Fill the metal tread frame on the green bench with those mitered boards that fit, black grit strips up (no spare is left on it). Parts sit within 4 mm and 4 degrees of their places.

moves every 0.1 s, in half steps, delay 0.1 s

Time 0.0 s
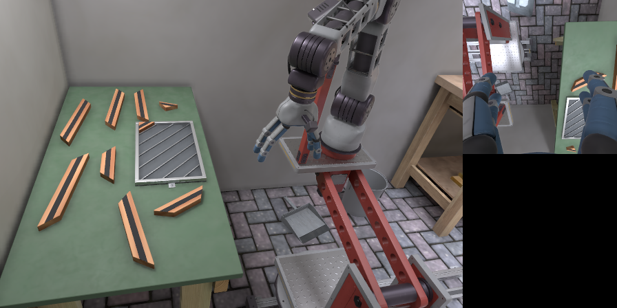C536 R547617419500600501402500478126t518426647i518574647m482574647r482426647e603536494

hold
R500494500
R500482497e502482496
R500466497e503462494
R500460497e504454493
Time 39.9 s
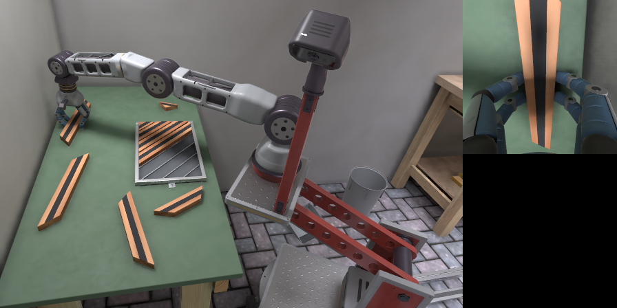C536 R361686537496600508400496493043t518471647i518530647m482530646r482471646e455615507

R500496500t500522493i500471489m500472490r500529490
R500488500t500524491i500467487m500468487r500533487
R500470500
R503448500r500531488
R513444496t500522492
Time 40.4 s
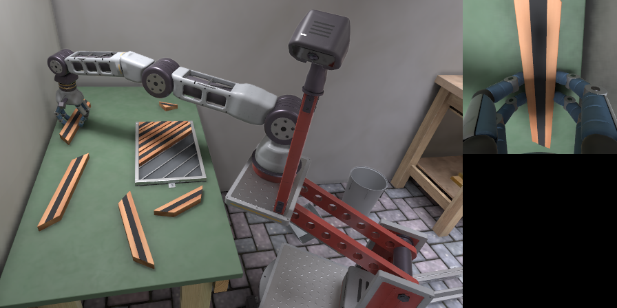C536 R361684537496600508400496493039t518473646i518528646m482528646r482473646e455614507

R530460491
R543478487
R546490487
R538514491
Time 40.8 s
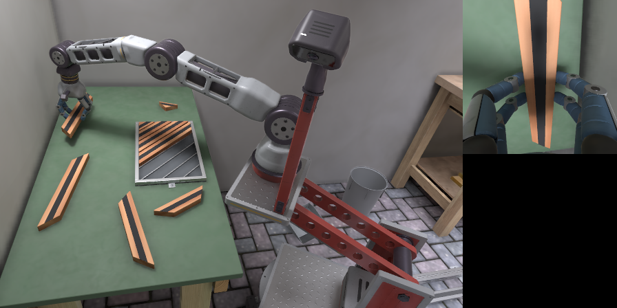C536 R366676536496600508400496493039t518473646i518528646m482528646r482473646e459596506

R527536494
R514540498500500500500
R504526499
hold
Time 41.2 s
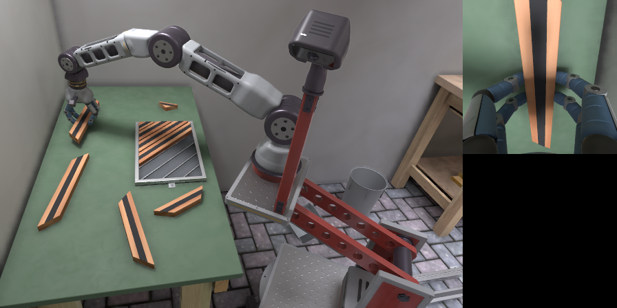C536 R372681534495600508400496493039t518473646i518528646m482528646r482473646e461587505

hold
hold
hold
R500500500
R499506501
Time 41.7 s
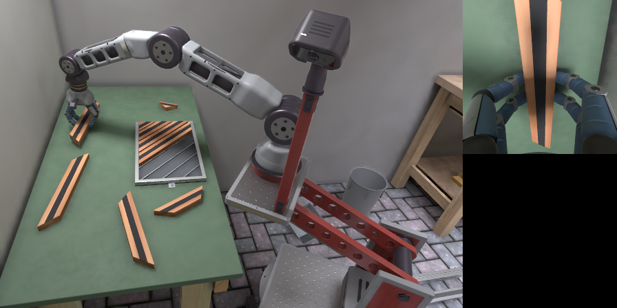C536 R372683534495600508400496493039t518473646i518528646m482528646r482473646e461588505

R499510501501500499500
R500512500
R500510497
R500510500503500500500
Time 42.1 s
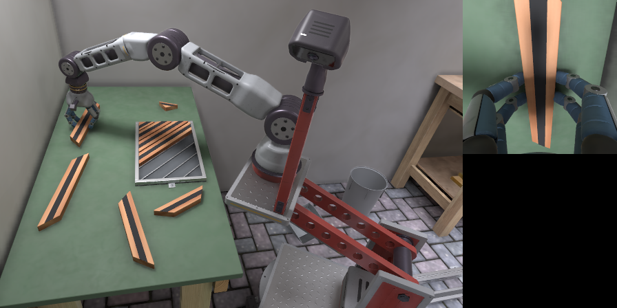C536 R372685534496600508400496493039t518473646i518528646m482528646r482473646e461590505

R500512500
R500508500
hold
R500500500
hold
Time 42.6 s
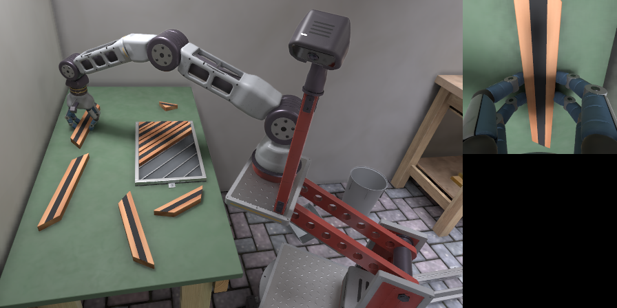C536 R372686534496599509400496493039t518473646i518528646m482528646r482473646e460590505

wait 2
R499500499
hold
Rt500512497i500481495m500481495r500518495
Rt500501500i500498500m500498500r500502500
Rt500499500i500501500m500501500r500499500
hold
Rt500500499
Rt500499500i500501500m500501500r500499500
Rt500498500r500498500
Ri500502500m500501500
R500496500t500497500i500503500m500503500r500497500
R500488500t500494500i500506500m500506500r500494500
R500478503497500500500t500493500i500507500m500507500r500492500
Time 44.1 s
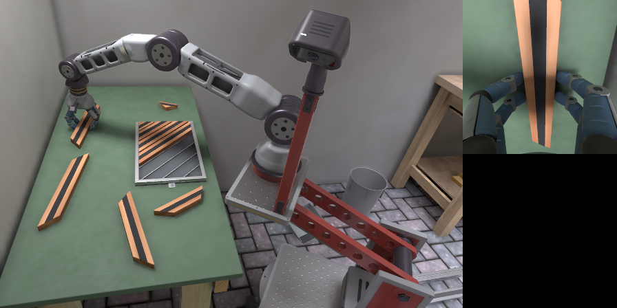C536 R372686534496599509400496493047t518469646i518532646m482531646r482469646e460590505

R498468513496500498500
R498468521493500496500t500497500
R498476527489500494500
R498488527486500494500
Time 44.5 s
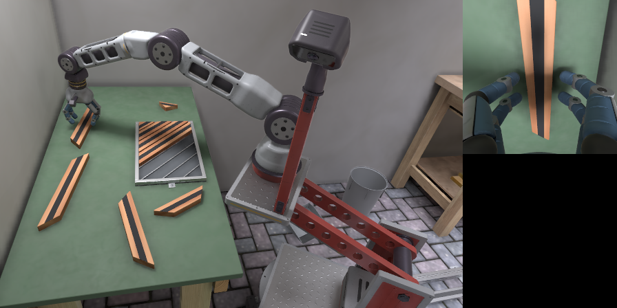C536 R372681536496600508400497493060t518462646i518538646m482537646r482462646e461590506

R498494521490500495500
R500496514
hold
hold
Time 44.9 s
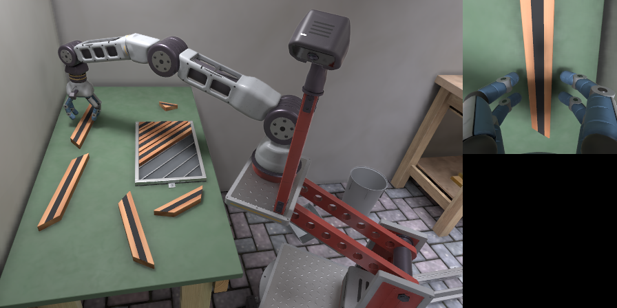C536 R371679540500600500400500494061t518462646i518538646m482538646r482461646e460598511

hold
hold
R499512499
R500526497t500501500i500498500m500499500r500502500
R500532497t500503500i500495500m500495500r500505500
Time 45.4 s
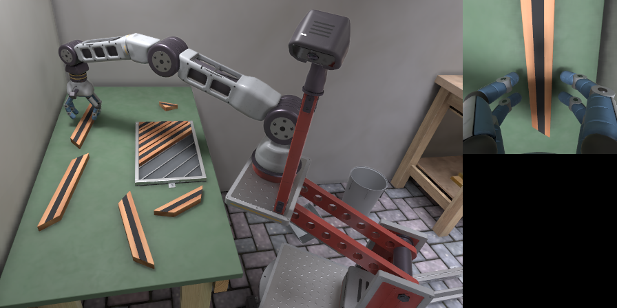C536 R371679540500600500400500494061t518462646i518538646m482538646r482461646e460598511

R500528500t500501500i500499500m500499500r500501500
R500520500t500504500i500497500m500496500r500503500
R500514500t500505500i500495500m500495500r500505500
R500506500
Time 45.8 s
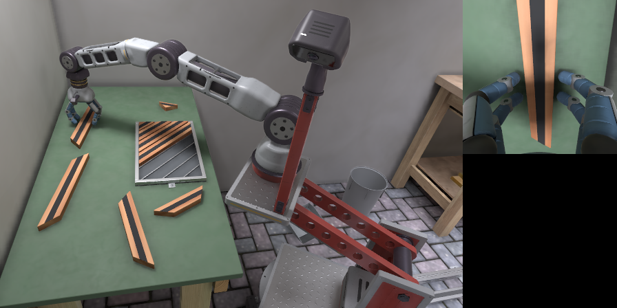C536 R372685540500600500400500494056t518464646i518536646m482536646r482464646e459600511

Rt500505500i500495500m500495500r500505500
Rt500504500i500495500m500495500r500505500
Rt500504500i500495500m500495500r500505500
Rt500504500i500495500m500499500r500505500
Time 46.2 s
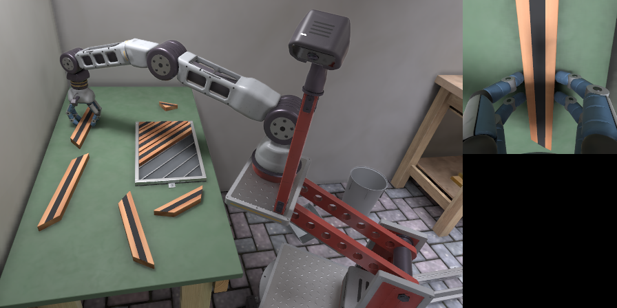C536 R372686540500600500400500494046t518469646i518531646m482530646r482469647e459601511

Rt500505499i500493498m500493498r500507498
Rt500513496i500480494m500480494r500520494
R500494500t500521493i500469488m500468488r500531488
R500482500t500523492i500467487m500467487r500532487
R501462499t500522492
R503440497
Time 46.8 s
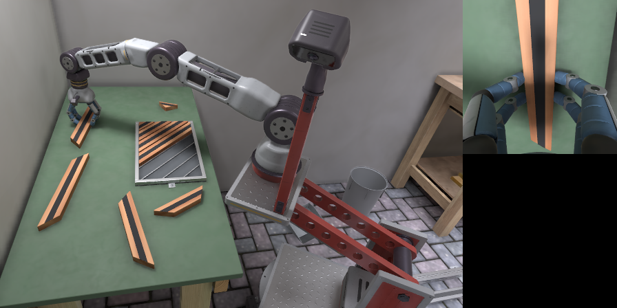C536 R372684540500600500400500494039t518472646i518527646m482527646r482472646e459600511

R510428488
R526432475
R541450462
R547474456
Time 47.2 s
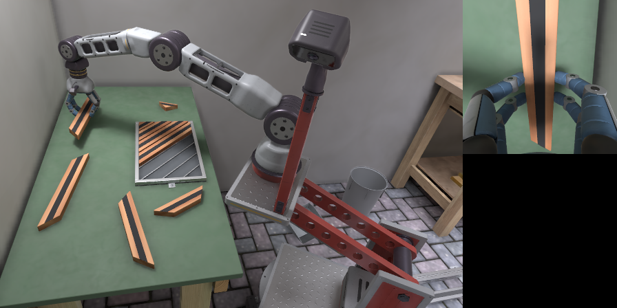C536 R374672538500600500400500494039t518472646i518527646m482527646r482472646e462589509

R538494462499500499500
R528498474
R516498488
R507498496499500499500
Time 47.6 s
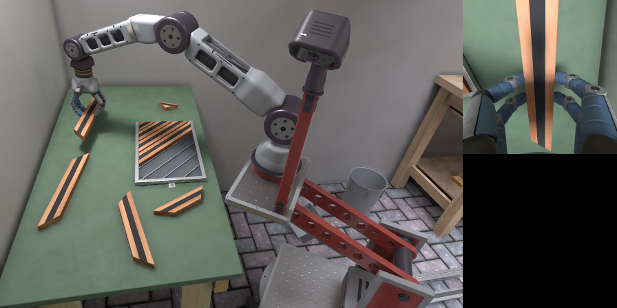C536 R382669531500600500400500494039t518472646i518527646m482527646r482472646e467575505

hold
R500500500
hold
B500499500
B494495502
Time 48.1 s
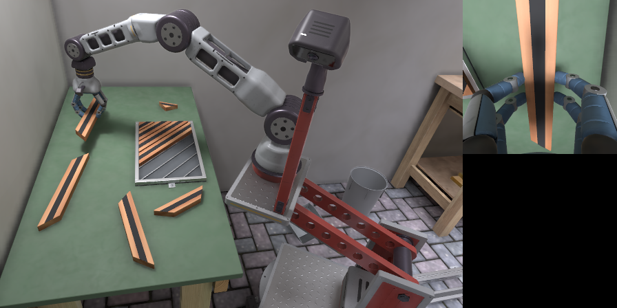C536 R383669530501600499400501494039t518472646i518527646m482527646r482472646e468575505

B484489505
B472481508
B461473511
B452467513
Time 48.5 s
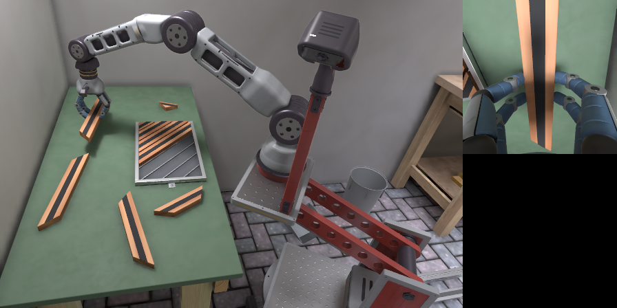C536 R388669529501600499400501493039t518472646i518527646m482527646r482472646e473575505

B446464515
B444463516
R500498500 B444465516
B447468515
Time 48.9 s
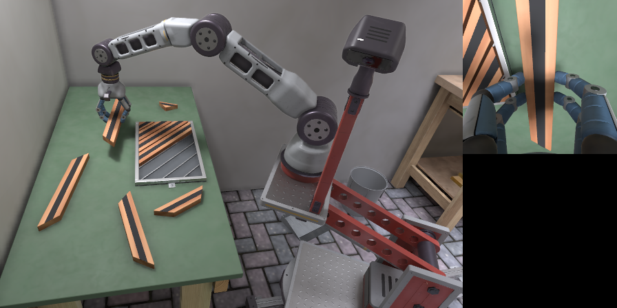C536 R409669524501600500401501489039t518472646i518527646m482527646r482472646e495575504

B454472513
B463477510
B474485507
B487493504
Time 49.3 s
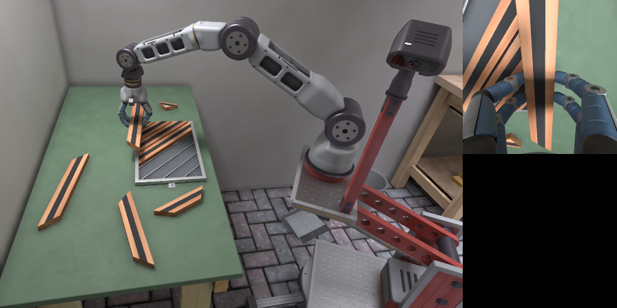C536 R429669520501600500401501485039t518472646i518527646m482527646r482472646e516575503

hold
hold
hold
hold
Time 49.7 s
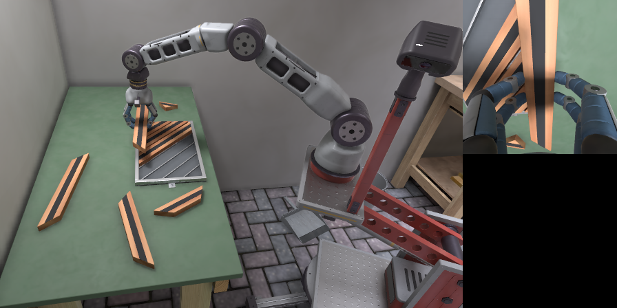C536 R432669519501600500401501484039t518472646i518527646m482527646r482472646e519575502

hold
R509498495500504500500
R520498487500510503500
R541498470500520506500
R558500459500532508500
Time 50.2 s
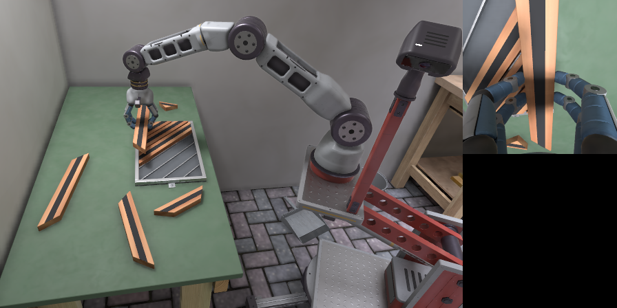C536 R434669518500600500401500487039t518472646i518527646m482527646r482472646e520572501

R572498449498548513500
R578500446498560516500
R583504442502564517500
R581514443505562514500
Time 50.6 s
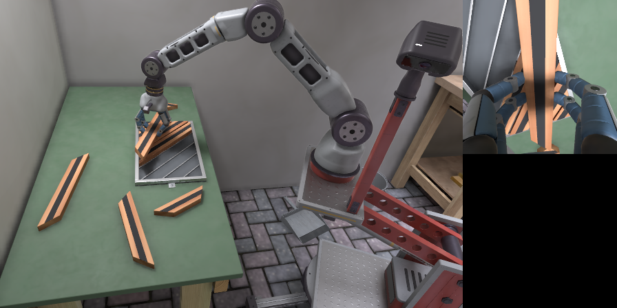C536 R447669509492600500402492517039t518472646i518527646m482527646r482472646e531556496

R568526450507550510500
R551540463505538506500
R529540478504520502500
R513530491503508500500
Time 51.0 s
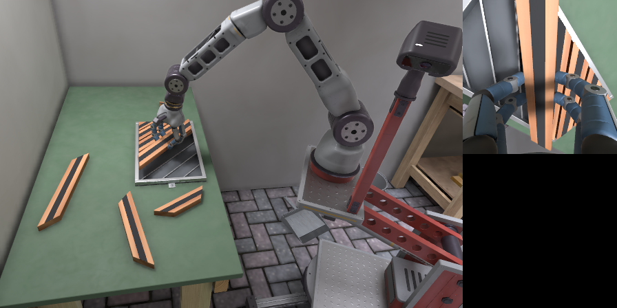C536 R459673500485599508414483547039t518472646i518527646m482527646r482472646e539547489

R501514499
R500504500
hold
hold
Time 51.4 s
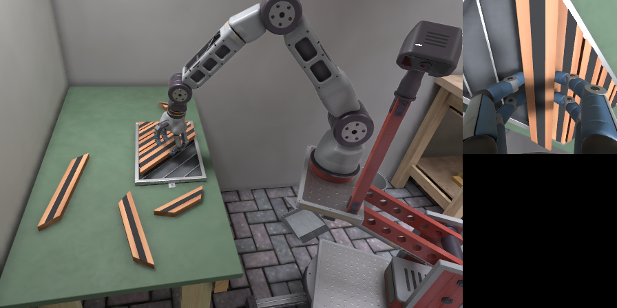C536 R462678498485598510417482552039t518472646i518527646m482527646r482472646e538549488

R500500500
R497504500
R497508500
R500510500
R500510500
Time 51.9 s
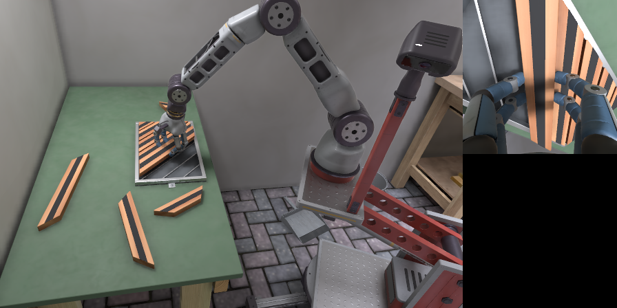C536 R461679498485598510417482552039t518472646i518527646m482527646r482472646e537549488

R500510500
R500510500
R500510500
R500510500
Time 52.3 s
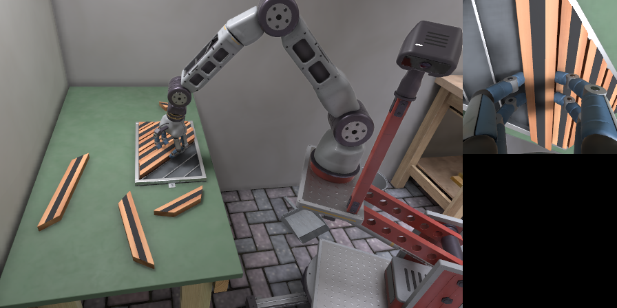C536 R462681498485598510417482552039t518472646i518527646m482527646r482472646e536550488

R500508500
R500506500
hold
hold
Rt500511497i500483495m500483495r500517495
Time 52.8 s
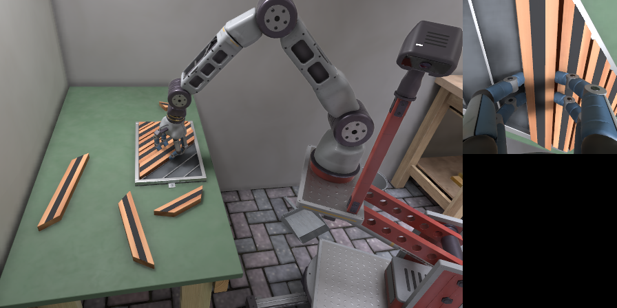C536 R461683498485598510417482552039t518472646i518527646m482527646r482472646e535551488

R500500500t500501500i500500501m500500501r500501500
R500498500t500499500i500501500m500501500r500499500
hold
R500496500t500500499i500501500m500501500
R500494500t500499500i500501500m500501500r500500499
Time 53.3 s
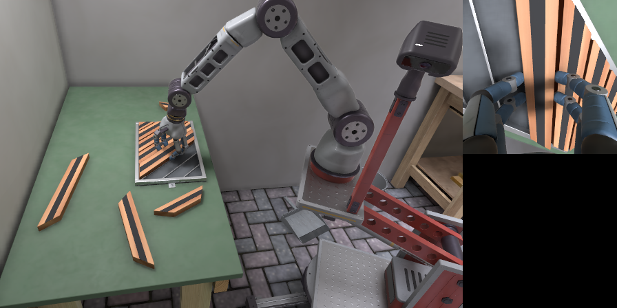C536 R461683498485598510417482552043t519470646i518529646m482529646r482470646e535551488

R500482500t500496500i500505500m500505500r500496500
R500470497t500491500i500509500m500509500r500491500
R497454476499496499500t500493500
R493448449499490499500
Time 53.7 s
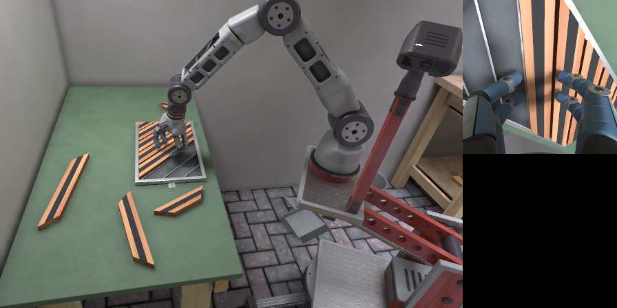C536 R461679498485598510417482552051t519466646i518533646m482533646r482467646e537549488

R488458420499480496500
R486476406499474496500
R483492400497470494500
R485496402496468496500
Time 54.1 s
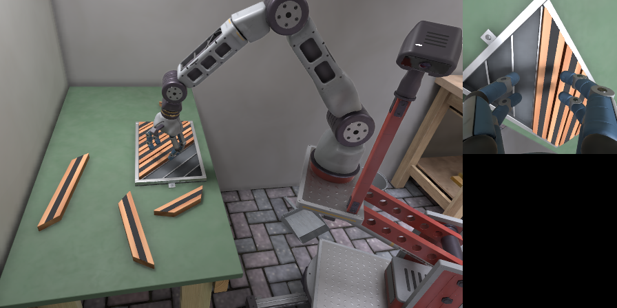C536 R459671482486599507410484540060t519462646i518538646m482538646r482462646e540547482

R485500405496468496500
R486500406497466494500
R486500409499466493500
R486500412499466493500
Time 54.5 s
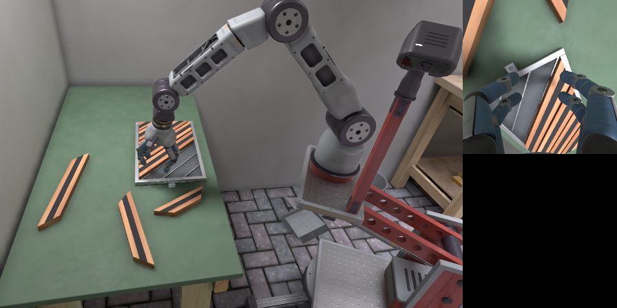C536 R457671465488599503403488522060t519462646i518538646m482538646r482462646e538549474

R487500413499466493500
R487500413500466494500
R486502412500466494500
R486500409499466493500
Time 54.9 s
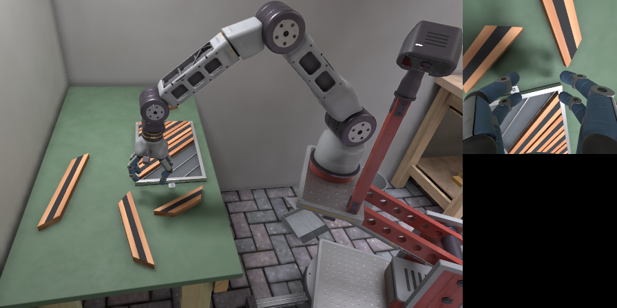C536 R454671445493600501400493495060t519462646i518538646m482538646r482462646e535554465

R485502408499466493500
R485502405499468496500
R485506402499468496500
R486510401500470494500
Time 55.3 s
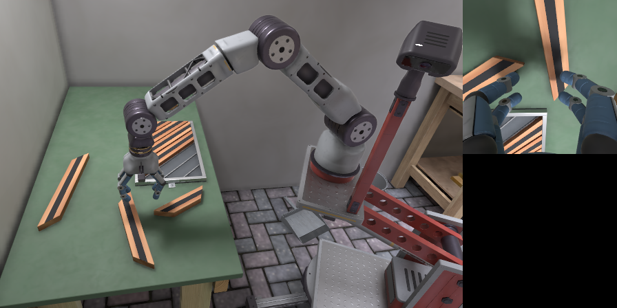C536 R452671426497600500404498473060t519462646i518538646m482538646r482462646e531561456

R489520412502476496500
R490528430500484497500
R493530460499490499500
R498528483
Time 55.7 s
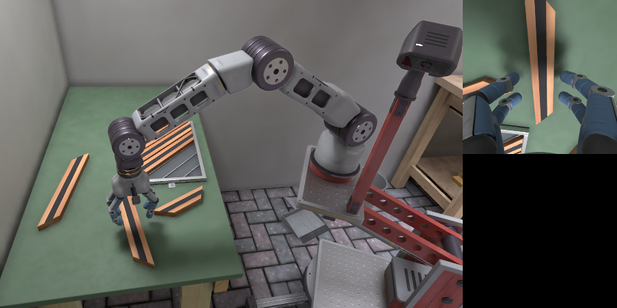C536 R450675411500600500409500459060t519462646i518538646m482538646r482462646e528571446

R500516497
R500508500
hold
hold
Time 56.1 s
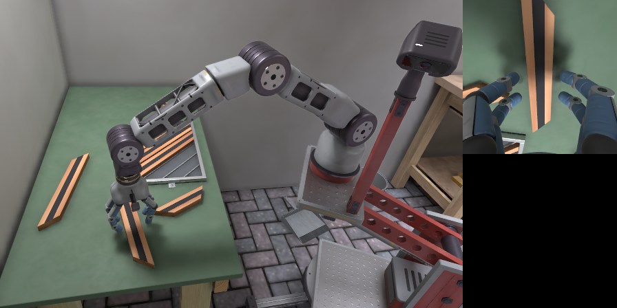C536 R449678409501600500410500457060t519462646i518538646m482538646r482462646e526574445

hold
hold
hold
R499500501
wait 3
R500512500
R500522500t500501500i500499500m500499500r500502500
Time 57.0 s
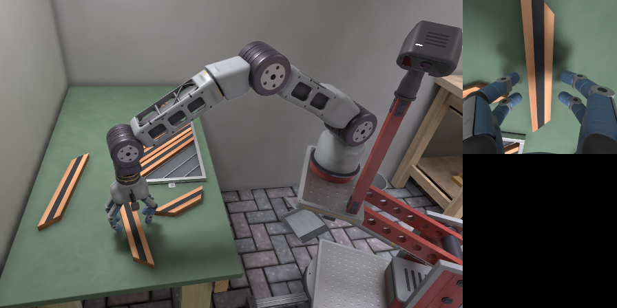C536 R449678409501600500410500457060t519462646i518538646m482538646r482462646e526574445

R500530500501500501500t500503500i500495500m500495500r500505500
R501526499t500501500i500499500m500499500r500501500
R501520499t500504500i500496500m500496500r500503500
R500514500t500505500i500495500m500495500r500505500
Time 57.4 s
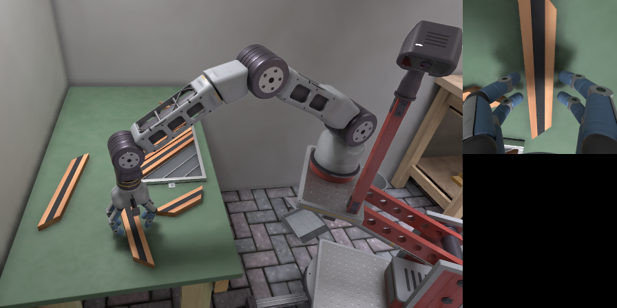C536 R449683409500600500410500457056t519464646i518536646m482536646r482464646e525576444

hold
Rt500504500i500495500m500495500r500505500
Rt500504500i500495500m500495500r500504500
Rt500504500i500495500m500495500r500504500
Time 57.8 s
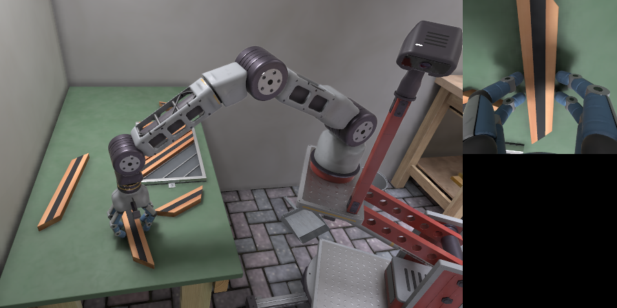C536 R449685409500600500410500457048t519468646i518532647m482532646r482468646e525577444

Rt500504500i500495500m500495500r500504500
Ri500493499m500493499r500506499
R500500500501500499500t500513496i500481494m500481494r500519494
Rt500521493i500469488m500470488r500530489
Rt500523492i500468487m500468487r500533487
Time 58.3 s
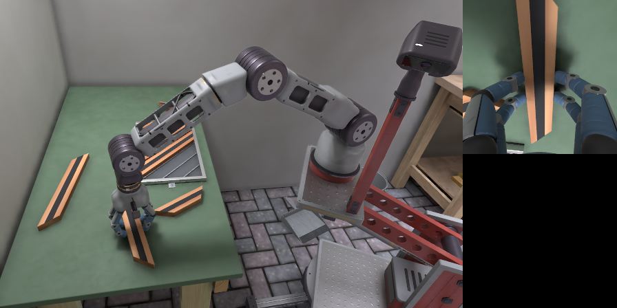C536 R449685409500600500410500457041t519471646i518528647m482528647r482471646e525577444

hold
R500494500
R500482500
R500460503500498500500
R501438510500494500500
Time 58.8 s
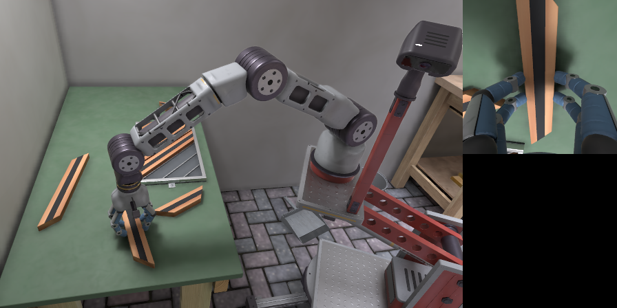C536 R449685409500600501410501457039t519472646i518527646m482527646r482472646e525577444

R507430534501480499500
R516438564504458499500
R524458587506442497500
R527476593506434497500
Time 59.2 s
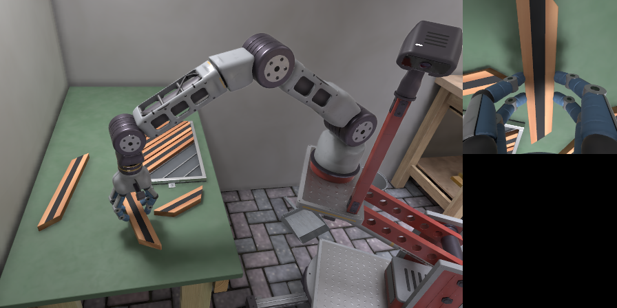C536 R450673413501600501414501449039t519472646i518527646m482527646r482472646e529568449

R525492591506430497500
R521496587509428497500
R520498583510426499500
R520500580510426499500
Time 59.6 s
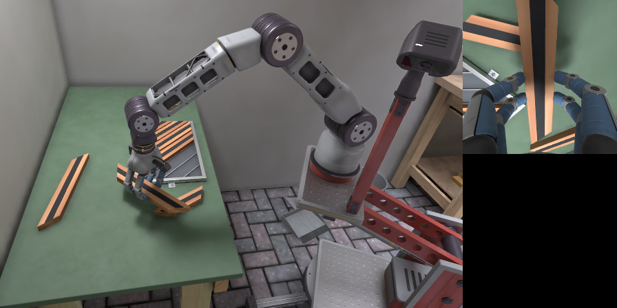C536 R455669434500600506451505413039t519472646i518527646m482527646r482472646e533558457

R522500579510426499500
R520500577510426499500
R523498577509426497500
R523498580509426497500
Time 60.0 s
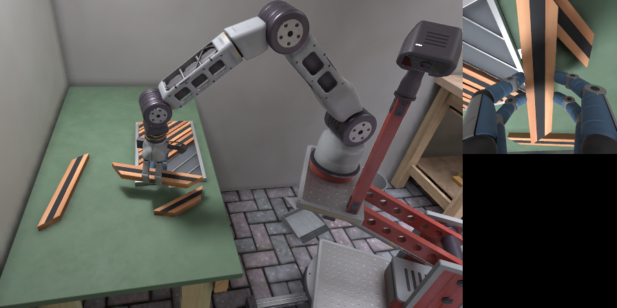C536 R459669450496599511500511401039t519472646i518527646m482527646r482472646e537552464

R521498581508428500500
R523500583507428502500
R525502589507428502500
R527508596506432500500
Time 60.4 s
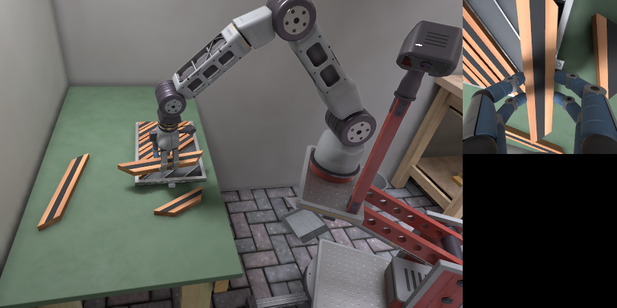C536 R463669466490599513548516414039t519472646i518527646m482527646r482472646e542546471

R524520590506440500500
R520532574503452500500
R514538547503468500500
R505534523501486499500
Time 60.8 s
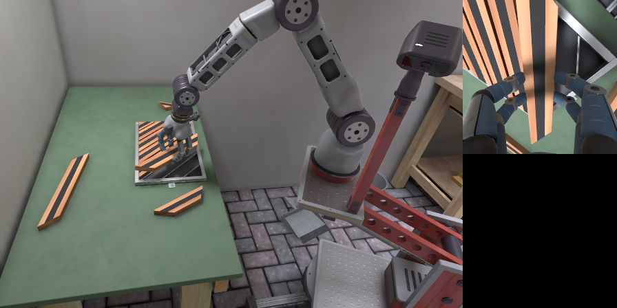C536 R468673484485598510579518442039t519472646i518527646m482527646r482472646e544543481

R500522506
R499510499
R500500500500500500500
R500500500
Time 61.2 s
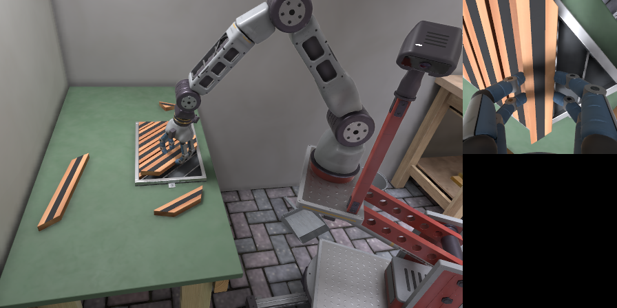C536 R469678487485598510583518447039t519472646i518527646m482527646r482472646e542545482

hold
hold
R499502499
R499506499501500499500
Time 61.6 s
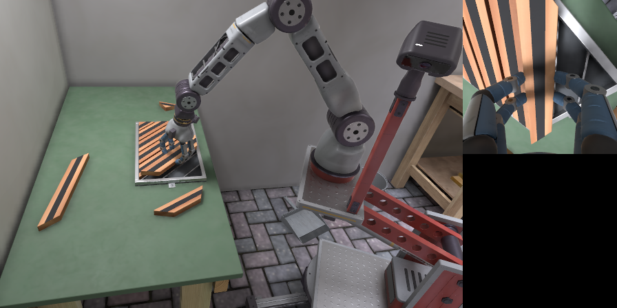C536 R469678487485598510583518447039t519472646i518527646m482527646r482472646e542545482

R500510500
R501510499
R501510501
R500508500
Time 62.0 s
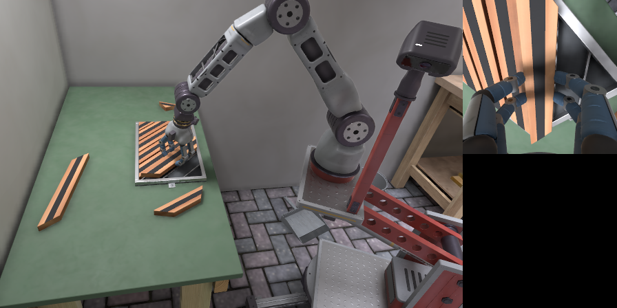C536 R469679486485598510583518447039t519472646i518527646m482527646r482472646e540546482

R500508500
R500508500
R500510500
R500508500
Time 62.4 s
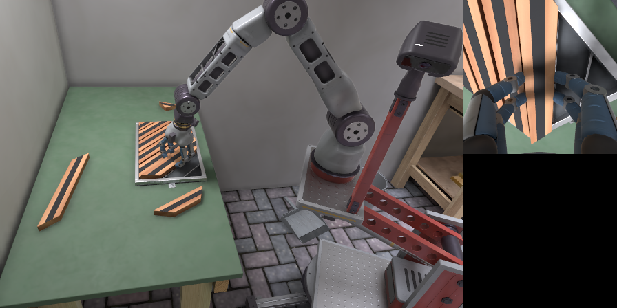C536 R469681486485598510583518447039t519472646i518527646m482527646r482472646e539547482

R500506500
hold
hold
R500500500499500499500t500512497i500483496m500484496r500517496
Rt500499500i500499500m500499500r500500501
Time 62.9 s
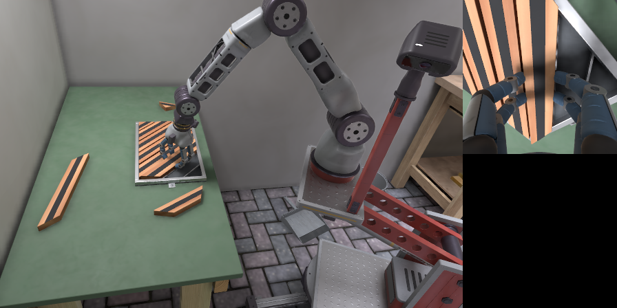C536 R469682486485598510583518447039t518472646i518527646m482527646r482472646e539548482

Ri500501500m500501500r500499500
R499498499t500499500
R497496500r500499500
R499492499t500499500i500500499m500500499r500499500
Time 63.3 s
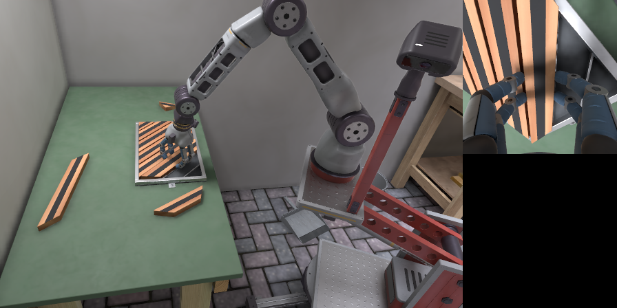C536 R469682486486598510583517447043t518471646i518530647m482530647r482471646e539548482

R500484500t500495500i500504500m500504500r500495500
R502472496t500491500i500509500m500509500r500492500
R505458482500502500500
R511448459499504499500t500499500i500501500m500502500r500499500
